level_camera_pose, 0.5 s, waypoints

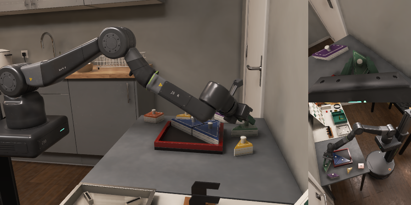R 329 330 953, 64 58 50, 62 0 -79, 40. Base. Camera 387, -1 25 97, 100 5 0
R582582488564558550562500421040 B500500500

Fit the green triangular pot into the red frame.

R583583489565558550562500421000
